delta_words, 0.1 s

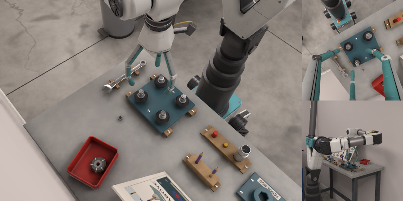R 37 613 445, 0 100 0, -28 0 -96, 100, tips 0 -56 205, 49 28 206, -48 28 206. Camera 705, 5 86 52, 100 -6 0

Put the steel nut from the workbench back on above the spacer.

R open 75t500462495i534520493m465520493
